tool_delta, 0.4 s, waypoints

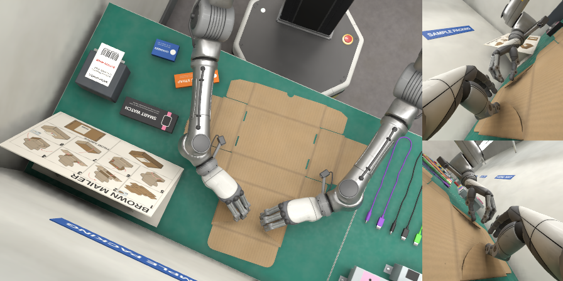R 72 1379 -10, 27 74 -62, 56 -64 -52, 25, tips 16 33 133, 25 74 135, 6 74 135, -11 74 131. L 166 1380 -41, -59 74 -33, 76 64 9, 23, tips 16 -35 133, 25 -74 135, 6 -74 135, -11 -74 131. Base. Camera 1414, 0 99 14, 100 0 0

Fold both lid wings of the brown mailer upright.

R500501500501501500513t498487503i500499500m500499501r500500500 L500499501498501500515t497516503i500500500m500500500
